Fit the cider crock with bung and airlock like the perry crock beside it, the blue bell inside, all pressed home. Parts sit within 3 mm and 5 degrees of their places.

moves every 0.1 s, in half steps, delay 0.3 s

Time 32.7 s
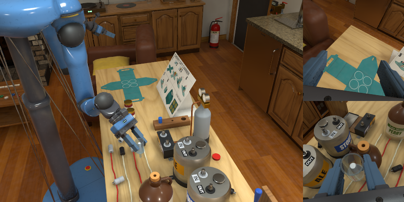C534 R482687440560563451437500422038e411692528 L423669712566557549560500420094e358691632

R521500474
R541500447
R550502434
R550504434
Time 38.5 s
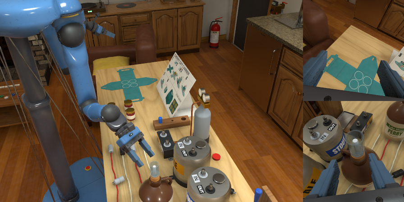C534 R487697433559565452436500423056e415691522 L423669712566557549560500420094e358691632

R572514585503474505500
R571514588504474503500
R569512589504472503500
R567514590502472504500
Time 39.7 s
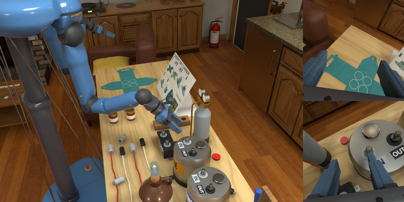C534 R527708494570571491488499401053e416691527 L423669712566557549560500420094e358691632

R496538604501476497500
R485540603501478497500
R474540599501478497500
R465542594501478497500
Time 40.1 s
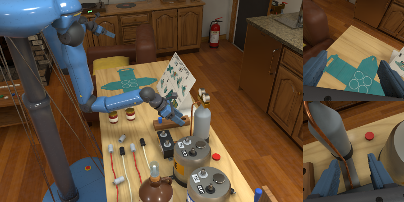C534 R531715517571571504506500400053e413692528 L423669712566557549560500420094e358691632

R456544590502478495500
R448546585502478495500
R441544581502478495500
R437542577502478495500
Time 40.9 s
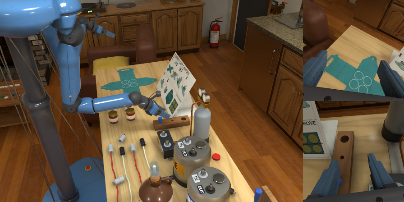C534 R511734556569566528538499408053e393690526 L423669712566557549560500420094e358691632

R484508517502494499500
R495502504
hold
hold
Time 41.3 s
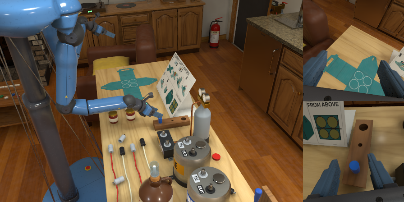C534 R502739565568564536547500412053e387688522 L423669712566557549560500420094e358691632

hold
R505510502500500500497
R509520505
R514524507
R515526508
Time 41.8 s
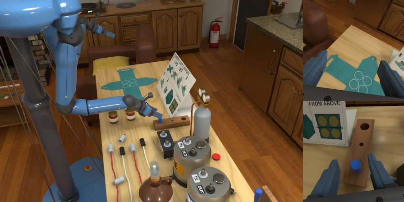C534 R502740565567564536547500412053e387688522 L423669712566557549560500420094e358691632

R512524507
R509518505500500500497
hold
R500502500500500500497
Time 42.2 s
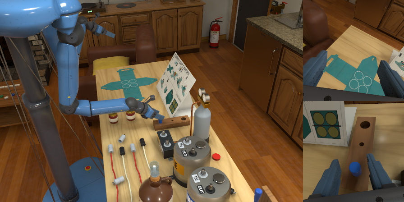C534 R505745566567564536547500412050e390689523 L423669712566557549560500420094e358691632

hold
R500500500500500500497
hold
R500500500500500500497
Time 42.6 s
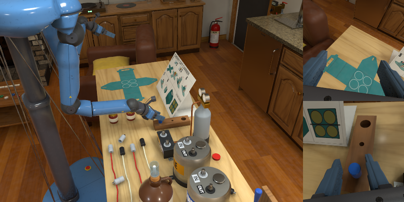C534 R506747567568564536547500412044e392690524 L423669712566557549560500420094e358691632

hold
R497500499500500500497
hold
R500498500500500500497
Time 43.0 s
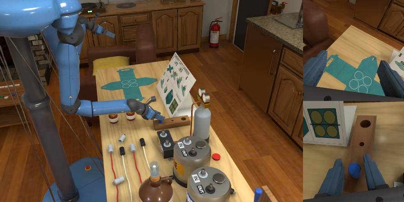C534 R506747567568564536547500412038e392690524 L423669712566557549560500420094e358691632

hold
R500500500500500500497
R500500500
R500500500500500500497
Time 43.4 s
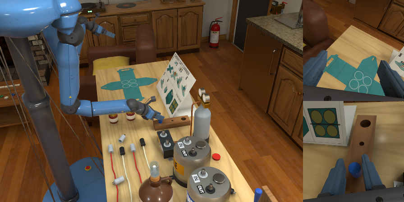C534 R506747567568564536547500412032e392690523 L423669712566557549560500420094e358691632

hold
R500500500500500500497
hold
R500500500500500500497
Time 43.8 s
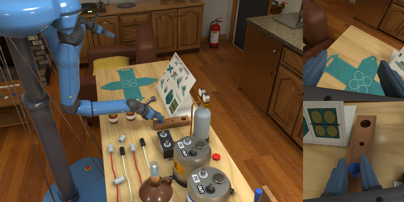C534 R506747567568564536547500412026e392690523 L423669712566557549560500420094e358691632

hold
R500500500500500500497
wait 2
R500480500
R501458497499500503500
R508436489498502505500
R518422473498506505500
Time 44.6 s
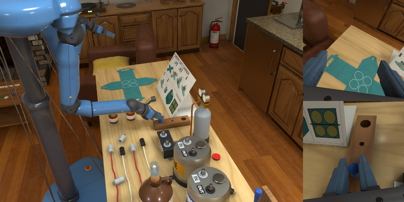C534 R506747567568564536547500412022e392690523 L423669712566557549560500420094e358691632

R534434446498514505500
R547456422497522504500
R549464408497526504500
R544464401498526505500
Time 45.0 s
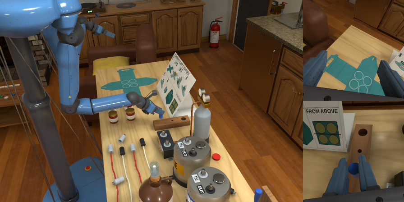C534 R508734564566567534546500411022e392690524 L423669712566557549560500420094e358691632

R534462399498526505500
R525460399497526504500
R518458398499524503500
R511458397499524503500
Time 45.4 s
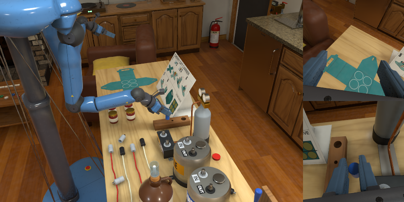C534 R518725545569569521529500404022e398691528 L423669712566557549560500420094e358691632

R502458397499526503500
R495458396499526503500
R487458398498524501500
R480458399497524499500
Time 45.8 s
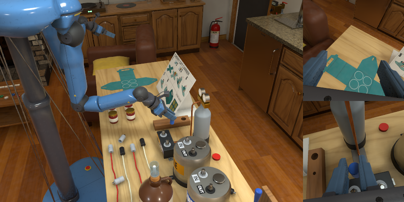C534 R522716523570571508511501401022e404691530 L423669712566557549559500420094e358691632

R474458399499526498500
R469458402500526500500
R463458405499526498500
R459458404498526496500
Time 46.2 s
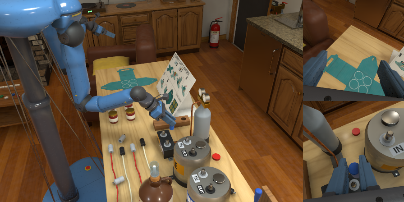C534 R519707500569572495493500400022e408692530 L423669712566557549559500420094e358691632

R453458407498526496500
R451458408498526496500
R450460409498526496500
R448458410496526497500
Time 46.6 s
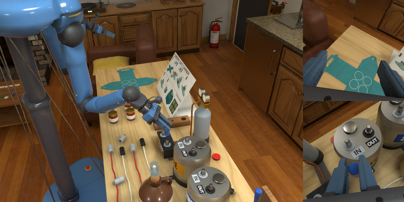C534 R511698479568571482474500404022e411692529 L423669712566557549559500420094e358691632

R446460411496524495500
R449460411496524495500
R451462417497524495500
R456466426498520496500
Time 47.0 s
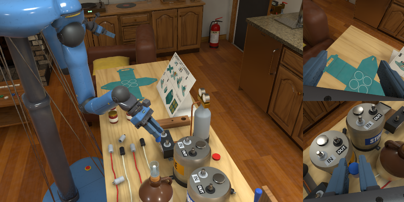C534 R500689459565569468456500410022e414691525 L423669712566557549559500420094e358691632

R466474443496514497500
R477482460497510499500
R489490481
hold
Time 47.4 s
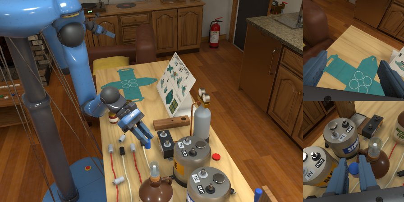C534 R489681441562565456442501419022e417691519 L423669712566557549559500420094e358691632

R500500500500502500500
hold
hold
R513500481
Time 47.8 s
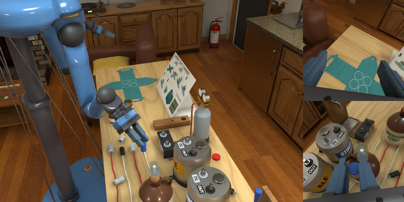C534 R486678435560565453438500421022e419690516 L423669712566557549560500420094e358691632

R526500461497500499500
R534502450
R534504450
R528504458
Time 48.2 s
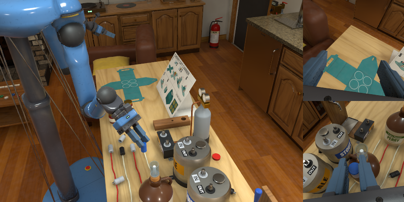C534 R487678434560565452437500422022e419690515 L423669713566557549560500420094e358691632

R520504468
R511506481
R505506491
R501508497
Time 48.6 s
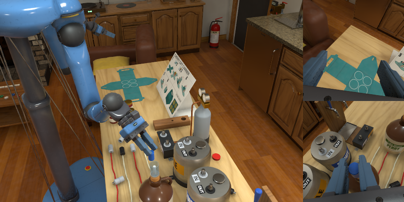C534 R494679424560564452437500422022e424688507 L423669712566557549559500420094e358691632

R500510500
R500516500
R500520500
R498526501
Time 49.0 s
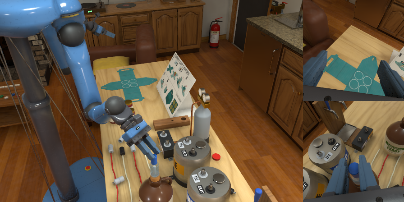C534 R496681421560564452438500422022e425687506 L423669712566557549560500420094e358691632

R498530501
R500526500
R500518500
R500510500
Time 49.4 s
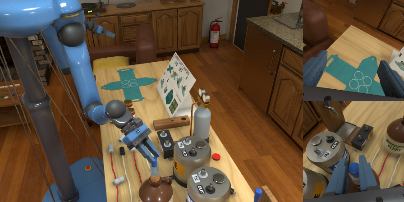C534 R496685421560564452437500422022e424688508 L423669712566557549560500420094e358691632

R500504500
hold
hold
R498500501500500500513
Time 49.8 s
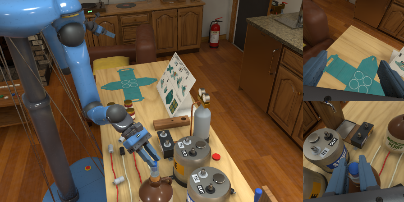C534 R496690421560564452437500422022e423689509 L423669712566557549560500420094e358691632

hold
R500500500
hold
hold
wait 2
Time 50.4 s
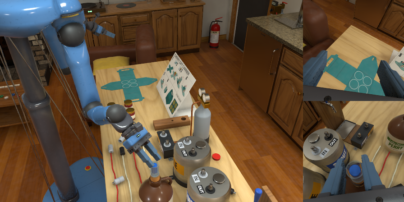C534 R496689421560564452437500422035e423689509 L423669712566557549560500420094e358691632

hold
R485496511501500502500
R473490526502500504500
R483486548505494506500
R507488565506486508503
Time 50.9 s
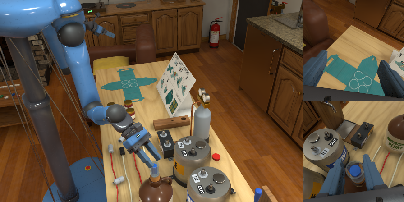C534 R496689421560564452437500422035e423689509 L423669712566557549560500420094e358691632

R543500572508478512500
R575510568509470514507
R588512564510468515500
R586514563510468515507
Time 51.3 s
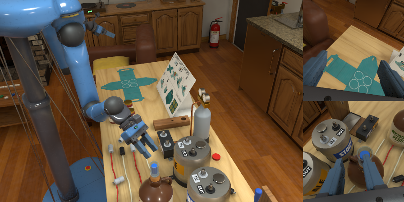C534 R494687433560569458443499418035e421690513 L423669712566557549560500420094e358691632

R583514562508468516500
R580512561507468519505
R579510562507468519500
R577512563504468518505
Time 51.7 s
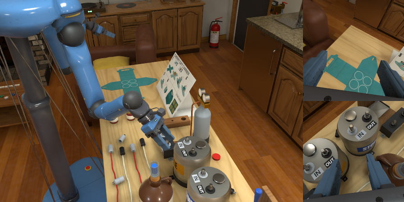C534 R513691447558578477464499407048e429687509 L423669712566557549560500420094e358691632

R579514562502468519500
R580512561502470519500
R581512563502470519500
R580512566501470520500
